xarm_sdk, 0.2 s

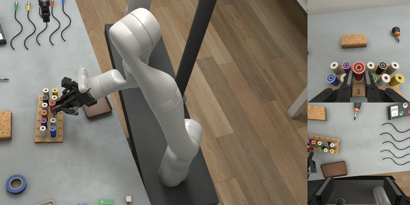R 430 -163 328, 0 0 -100, 0 -100 0, 85. L 421 78 116, 78 -12 -61, -15 -99 0, 19. Camera 443 842 1240, -25 -52 -81, -96 24 14
right.set_servo_cartesian([429.9, -163.4, 327.8, -180.0, 0.0, 0.0])
right.set_gripper_position(849)
left.set_servo_cartesian([421.3, 77.5, 116.1, 179.9, -52.2, -8.7])
left.set_gripper_position(186)

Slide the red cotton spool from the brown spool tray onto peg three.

left.set_servo_cartesian([422.0, 77.9, 110.3, 179.9, -51.4, -8.7])
left.set_gripper_position(0)
